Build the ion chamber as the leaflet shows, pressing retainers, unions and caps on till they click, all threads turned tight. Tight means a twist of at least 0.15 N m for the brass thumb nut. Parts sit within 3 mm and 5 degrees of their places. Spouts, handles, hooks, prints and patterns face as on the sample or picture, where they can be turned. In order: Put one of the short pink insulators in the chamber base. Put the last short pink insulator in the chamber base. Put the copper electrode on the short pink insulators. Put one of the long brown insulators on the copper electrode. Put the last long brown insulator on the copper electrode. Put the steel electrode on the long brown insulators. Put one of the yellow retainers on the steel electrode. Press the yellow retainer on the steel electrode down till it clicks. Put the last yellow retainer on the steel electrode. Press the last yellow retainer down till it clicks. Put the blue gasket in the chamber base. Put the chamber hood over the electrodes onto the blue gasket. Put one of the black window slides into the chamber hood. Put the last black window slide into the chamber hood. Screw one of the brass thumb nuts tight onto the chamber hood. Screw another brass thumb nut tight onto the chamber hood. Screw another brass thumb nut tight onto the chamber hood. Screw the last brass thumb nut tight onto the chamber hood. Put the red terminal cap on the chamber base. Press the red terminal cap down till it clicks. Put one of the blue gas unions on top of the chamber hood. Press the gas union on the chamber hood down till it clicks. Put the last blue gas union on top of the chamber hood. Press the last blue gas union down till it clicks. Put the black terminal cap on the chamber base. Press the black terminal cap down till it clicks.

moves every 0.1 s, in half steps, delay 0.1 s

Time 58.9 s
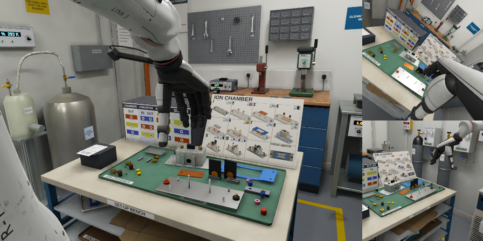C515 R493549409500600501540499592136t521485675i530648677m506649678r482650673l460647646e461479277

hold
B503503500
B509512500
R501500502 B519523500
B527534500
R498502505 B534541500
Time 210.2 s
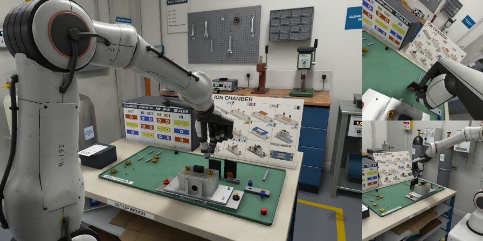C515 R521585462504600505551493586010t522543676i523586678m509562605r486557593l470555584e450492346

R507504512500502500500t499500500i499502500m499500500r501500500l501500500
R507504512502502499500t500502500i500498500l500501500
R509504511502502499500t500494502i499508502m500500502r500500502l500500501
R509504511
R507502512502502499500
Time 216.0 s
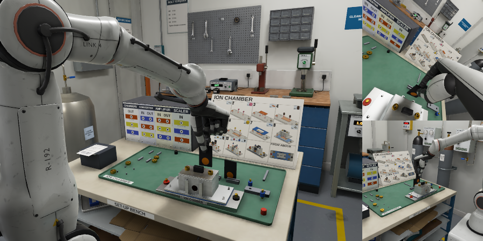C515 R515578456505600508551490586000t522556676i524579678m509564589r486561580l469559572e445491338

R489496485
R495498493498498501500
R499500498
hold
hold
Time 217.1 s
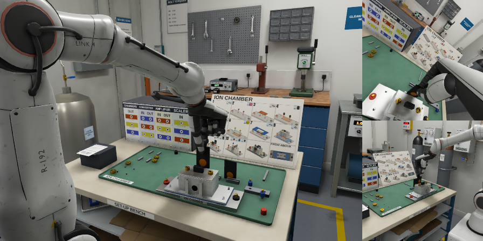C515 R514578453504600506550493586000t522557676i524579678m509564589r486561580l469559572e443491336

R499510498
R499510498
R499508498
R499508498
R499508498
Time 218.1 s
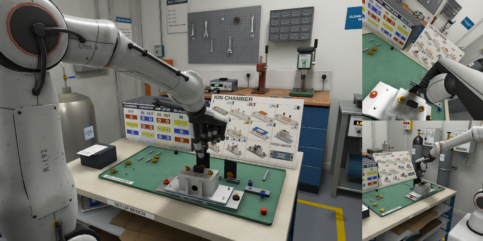C515 R514583453504600507550493586000t522557676i524579678m509564589r486561580l469559572e444491337

R502510499
R502522499
R499532498
R499530498
R499524498
R499516498t501508497i501493497
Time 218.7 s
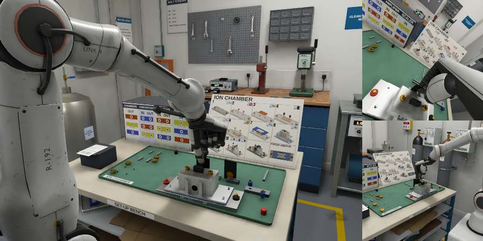C515 R514589453503600506550493586000t522556676i524579678m509564589r486561580l469559572e445491339

R500510500t500503499i500498499
R500506500t500499500i500501500
Rt500499500i500501500
Rt500498500i500502500
Rt500497500i500502500
hold
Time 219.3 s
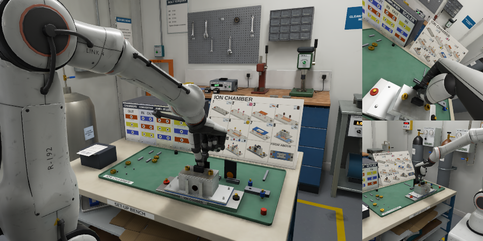C515 R514592453504600507550493586000t522555676i524581678m509564589r486561580l469559572e446491340

hold
R501490497t500497501i500499500
R504478498500502500500t500493501i499502500m500500501r500500501l500500501
R516464507502506499500t500491500i499506500m500501505r500497504l500499502
R528460516500510500500m500498509r500497509l501497507
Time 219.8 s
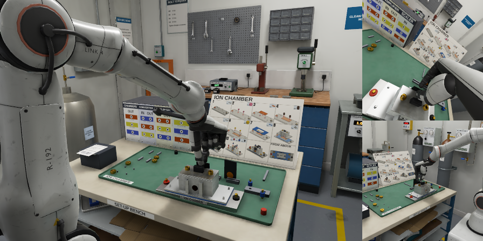C515 R514589453504600507551493586002t522550677i523582678m509564590r486560580l468559573e445491339

R551474529500516500500t500497500i499504500m500495508r500499506l501498505
R569494536500522500500i499502500m500498508r500499504l501498507
R575510540500526500500m499500507r500500503l501499506
R575514540501526497500
R564516534501522497500r500500503
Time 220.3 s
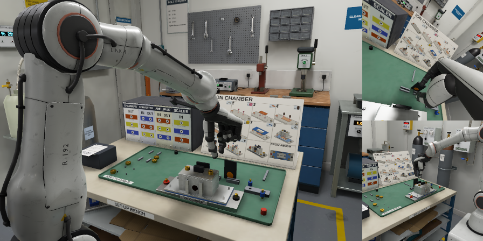C515 R530586462504600506566493575009t522545677i522588678m509561603r486557589l469556582e452493349

R549514525501516497500m500500501r500500503l501500501
R535512518500512496500m500500501r500500503
R522508511501508497500l500500501
R510506504
hold
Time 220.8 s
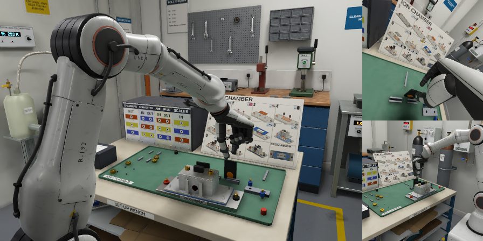C515 R541590468505600505574493567009t522545677i522589678m509561605r486558593l470556585e460496359

R499500498501500497500
hold
Rm499500500
Ri501500500
R499500498
R499504498500494500500
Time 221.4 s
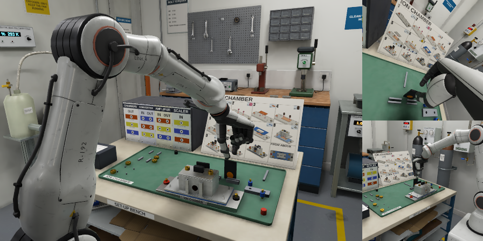C515 R541590468506600506574492567009t522545677i523588678m508561605r486558593l469556585e460496359

R499510498500488500500
R499518498500482500500
R497526499502480499500
R499528498502486499500
R501526497502494499500m499500500
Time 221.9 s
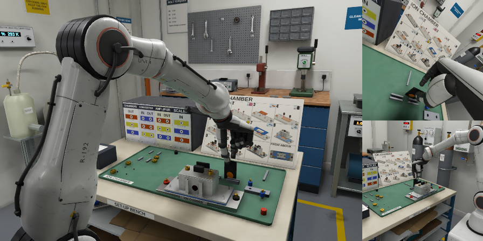C515 R541595469506600506564492576009t522545677i523588678m508561605r486558593l469556585e461497360

R499518498
R499510498
Rm499500500
Ri501500500
Rt500503500i501498500
Rt500505500i501496500
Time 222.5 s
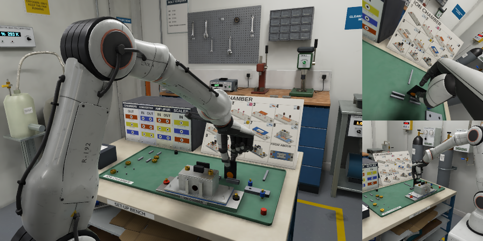C515 R541599469506600507563491577008t522545677i524588678m507562605r486558593l469556585e463497361

Rt500505500m499500500
Rt500505500i501496500
Rt500504500i501496500
Rt500504500
Rt499504500i500496500
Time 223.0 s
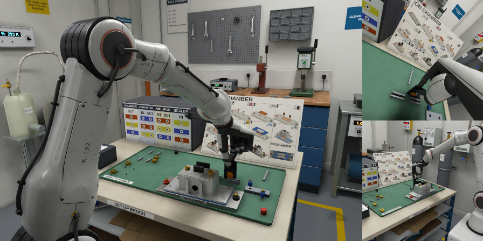C515 R541599469506600507563491577000t522553677i526582678m506562605r486558593l469556585e463497361

Rt499505500i500496500
Rt499505500
Rt500502499i499499499
Rt501505498i500495498m501500498r500500498l501500498
Rt501509496i500490496m502499495r500500496l501501496
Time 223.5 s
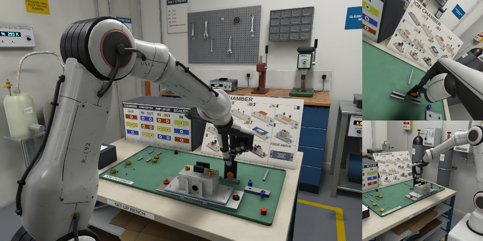C515 R541599469506600507563491577000t521556677i525580678m506562605r486558593l469556585e463497361

Rt502511496m502500495r500500496
Ri500490497m501500495r500500496l501501496
Rm501500496r500500496l501501497
Rm501500496r500501496l501501497
Rm501500496r499501496l500501497
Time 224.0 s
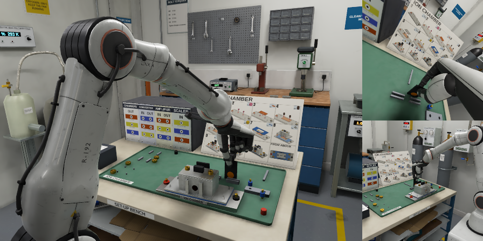C515 R541599469506600507563491577000t521557676i524578678m508562598r486558587l470557579e463497361

R499496498i500491497m501500496r499501496l500500497
R499486498m500500496r499501496l500501497
R499472498m500500496r500501496l500501497
R496452495
R489436489500498500500t502510497m500501497r500502498l500501498
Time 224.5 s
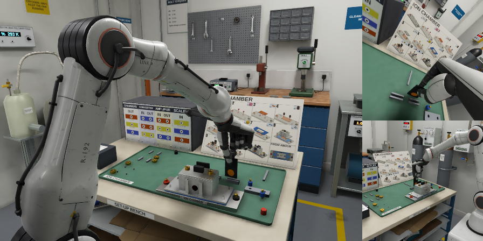C515 R541595468506600507563491577000t520557676i523578678m509562592r486559581l469559574e462497360

R478424479498496501500
R467422468498496501500
R454430456500494500500
R443440446501492502500
R439452441499492503500
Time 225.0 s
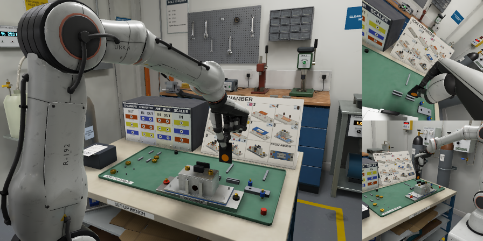C515 R532576460506600507560491579000t520556676i523578678m509563590r486560579l469560572e453493349

R435460438498492501500
R433468437498490501500
R432476435497490503500
R431490433497490503500
R435506438499492503500
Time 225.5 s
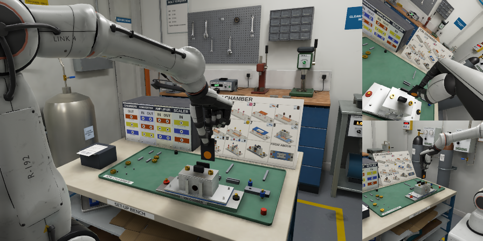C515 R515567444506600508554490584000t520556676i523578678m509563590r486560579l469560572e438491329

R449526450499494503500
R470540469497496503500
R488542486
R497530497
R500516500
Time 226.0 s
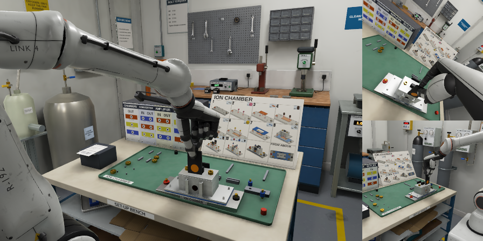C515 R505575435504600507550491586000t520556676i523578678m509563590r486560579l469560572e430494318

R499508498
Rt501510497i502490496m500501499
hold
hold
hold
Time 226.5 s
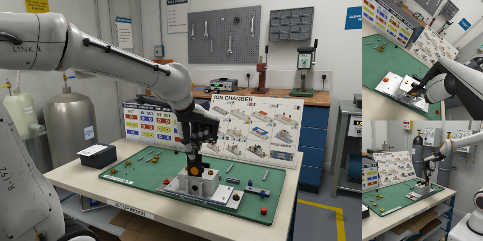C515 R505577435504600507550492586000t520556676i524578677m509564589r486560579l469560572e430493319

hold
R503500501
hold
hold
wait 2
R500504500500506500500
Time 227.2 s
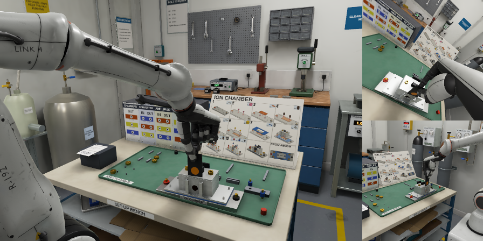C515 R505577435504600507550492586000t519556676i524578677m509564589r486560579l469560572e430493319

R500508500501512502500
R500510500501514502500
R500510500501510502500
R500498500500498500500
hold
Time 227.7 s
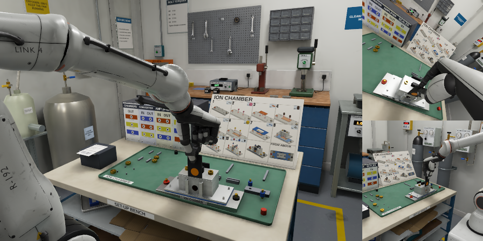C515 R505578435503600508558492581000t519556676i524578677m509564589r486560579l469560572e431493319

R502500499
hold
hold
R501504502
R502506504
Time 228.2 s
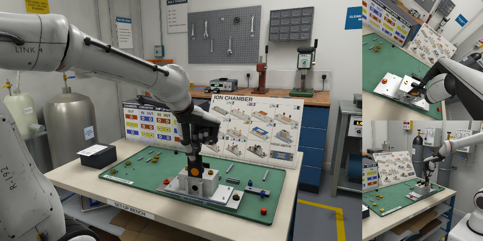C515 R505578435504600507556492583000t519556676i524578677m509564589r486560579l469560572e431493319

R498506501
hold
R496506495
hold
R498506494
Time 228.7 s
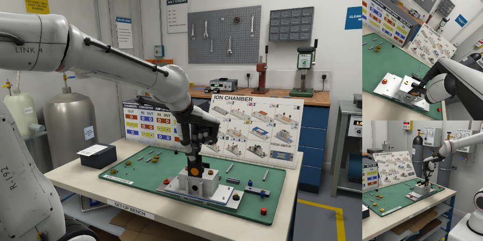C515 R505578435504600508556492583000t519556676i524577677m509564589r486560579l469560572e431493319

R502506495
R505506496
hold
R503506501
R503506503i501492498
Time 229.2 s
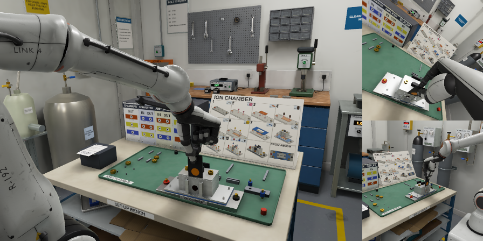C515 R505578435504600508556492583000t519556676i524577677m509564589r486560579l469560572e430493319

R502506504
R499506503
R497506499
R497506497
hold
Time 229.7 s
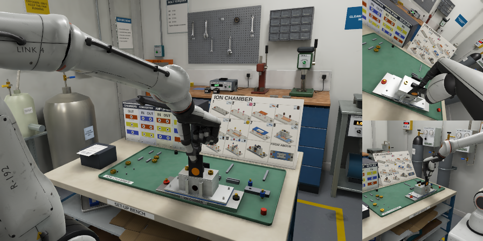C515 R506578435504600508556492583000t519557676i524578678m509564589r486560579l469560572e431493319

hold
R499506498
hold
Rt504510497
R499510498
R499514498
R499518498
R499520498
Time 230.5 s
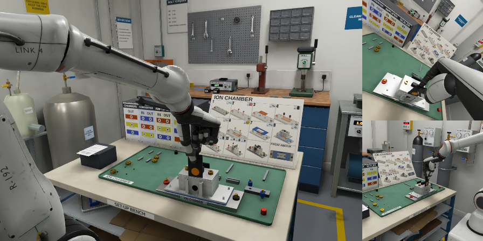C515 R505579435504600508556491583000t519557676i524579678m509564589r486560579l469560572e431493319

R499518498
R499518498
R499520498
R499520498
R499520498
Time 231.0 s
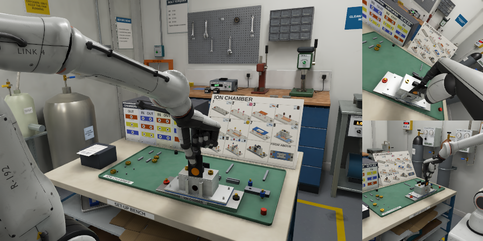C515 R505582435504600508556491583000t519557676i524579678m509564589r486560579l469560572e431493320

R499518498
hold
R499510498
hold
hold
R500520500
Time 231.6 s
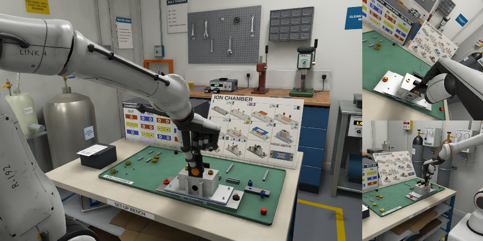C515 R505584435504600508556491583000t520557676i524579678m509564589r486560579l469560572e432493320

R499532498
R499540498
R499540498
R499538498
R498542496t502508498i501494498
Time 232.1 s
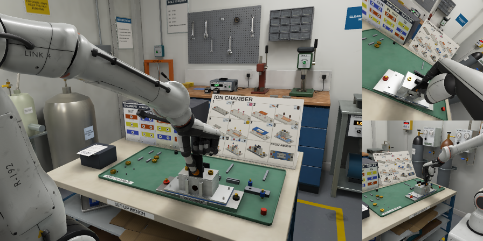C515 R506588435504600508555491583000t520556676i524578678m509565587r486560579l469560572e433492322

R497544497t500503499i500498499m500500502
R497544497t500501499i500502500
Rt500500499i500501500
Rt500500499i500503500
Rt500500499
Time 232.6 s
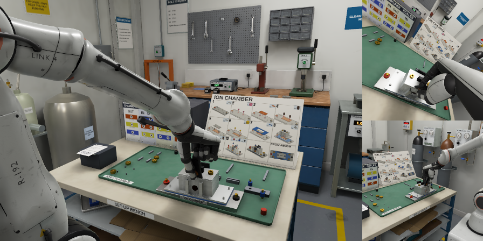C515 R506593435504600508556492583000t520553676i524578677m509565588r486560579l469560572e434492323

Ri499504501
hold
Rt500501500i499504501
R499502498i499505501
R499496498
